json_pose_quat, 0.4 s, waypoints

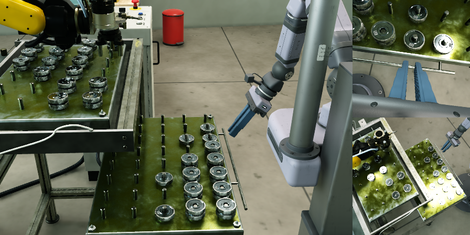R 389 211 742, 0 55 -84, 100 0 0, 14. Camera -817 461 1452, 88 -4 -47, -4 -100 0
{"arm": {"position": [0.389, 0.211, 0.742], "rotation": [0.204, -0.678, -0.676, -0.201], "gripper": 0.014}}

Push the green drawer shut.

{"arm": {"position": [0.389, 0.200, 0.684], "rotation": [0.185, -0.684, -0.683, -0.180], "gripper": 0.000}}
